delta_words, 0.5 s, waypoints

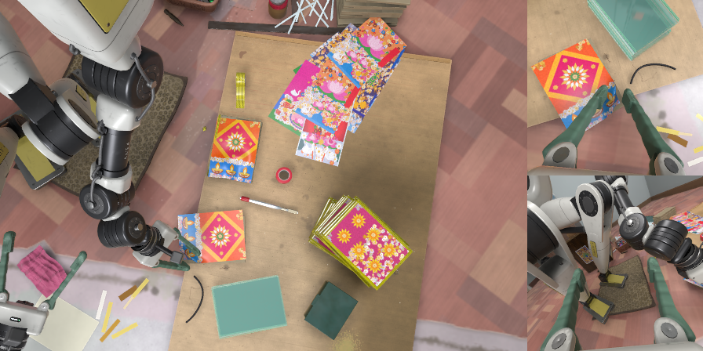R -442 833 -34, 26 14 95, 88 36 -30, 124. L -201 1081 -72, 41 86 -29, -58 0 -81, 31. Camera 1138, 0 99 13, 100 0 0

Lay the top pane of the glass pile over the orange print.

R away 1 L right 20 up 50 near 10 tipnear 5 ccw 5 tipleft 6 close 31
